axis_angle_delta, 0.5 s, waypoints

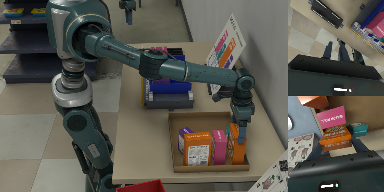R 499 -578 984, 1 0 -100, 25 97 0, 89. L 315 330 1102, 0 0 -100, 12 -99 0, 24. Base. Camera -88 -1566 1797, 21 83 -51, 97 -26 -3

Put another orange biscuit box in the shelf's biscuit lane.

right position: 0.0 0.0 6.0; gripper: 8.5
left rotation: -0.46 0.24 0.86 0.1
base: 0.0 0.0 0.0
